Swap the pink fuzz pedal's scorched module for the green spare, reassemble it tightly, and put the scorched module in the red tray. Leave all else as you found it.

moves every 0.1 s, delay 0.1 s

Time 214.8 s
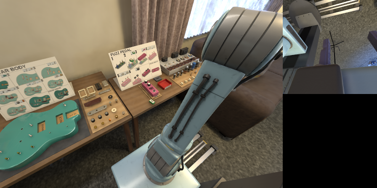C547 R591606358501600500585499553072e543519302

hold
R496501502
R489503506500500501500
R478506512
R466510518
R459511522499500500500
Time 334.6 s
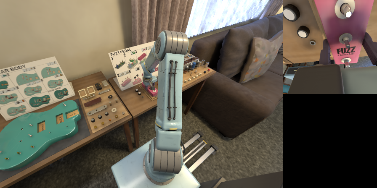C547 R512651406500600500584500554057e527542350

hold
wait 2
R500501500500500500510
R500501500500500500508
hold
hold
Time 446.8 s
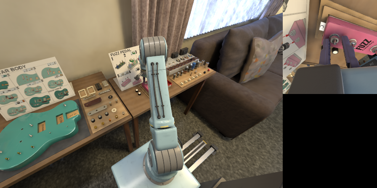C547 R508646423500600500594500465023e512548356

R500500494500441500500
R502499495500442500500
R503500495500442501500e525500500
R504500496500442501500
R505500497501443501500
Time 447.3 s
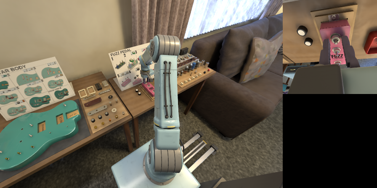C547 R508646420500600500573500568023e524547355

R505500498501445501500
R506500499500446500500
R505500501500448500500
R505500502500447501500
R505500502500449501500
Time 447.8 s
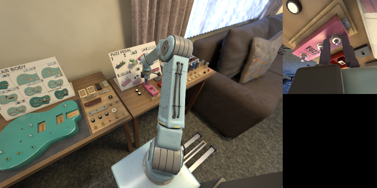C547 R511646419500600500476500597023e535549356

R502500503500458500500
R499500504500470500477
R499500503500485501500
hold
R501500500500500500500
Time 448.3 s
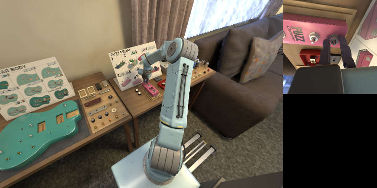C547 R512646421500600500421500561017e541552357

hold
hold
hold
hold
R501500499500513500500
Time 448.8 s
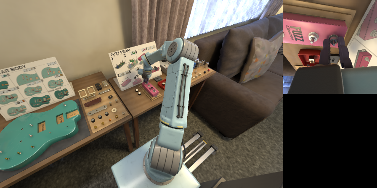C547 R512646421500600500420500560015e541552357

R500500498500527499500
R499500498500540499500
R499500497499550499500
R498500498499554499500
R498500498499556499500e484495498
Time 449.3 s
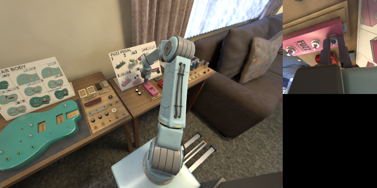C547 R511646420499600500464499593015e536550357

R498501499499557499500
R498501499499558499500
R499501500499559499500
R499501500498559499500
R500501500498559499500
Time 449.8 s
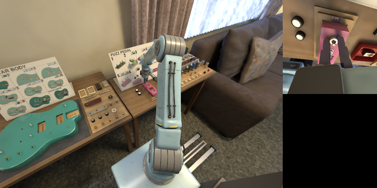C547 R509646421499600501555499583015e526547356

R500501500498561499500
R501501500498560499500
R501501500498560500500
R502501500498561500500
R502501500498561500500
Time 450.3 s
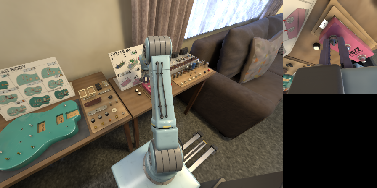C547 R509646423500600501597500477015e514548355

R503501499498559500500
R503501499498560499500e483504500
R503501499498561499500
R503501498499560500500
R503501498499560500500
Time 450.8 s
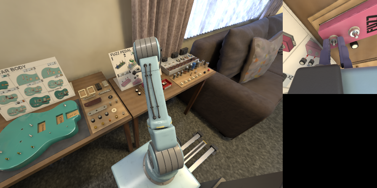C547 R510646424500600500521500402015e504550356

R503501497499560500500
R502501497499552500500
R501501498499540500510
R500501498499524500508
R500501499499511500500
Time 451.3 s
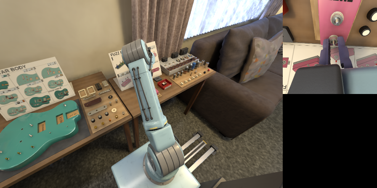C547 R512646423500600500431500428015e494553355

hold
hold
R499500501500493500500
R500500503500481500500
R498500503500465501500
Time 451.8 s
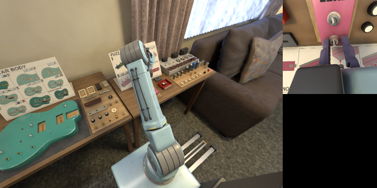C547 R512646423500600500427500432023e493553356

R497499503500451501500
R495499502501444501500
R494500501501443500500
R494500499500441500500
R495500498500440500500
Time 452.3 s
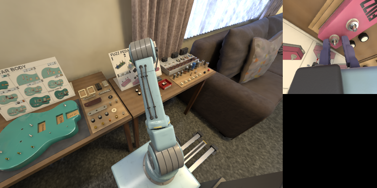C547 R510646424500600500497500400023e502551356

R496500497500441501500
R496500496500442501500
R497500495500442500500
R498499494500442500500
R499499494500442501500
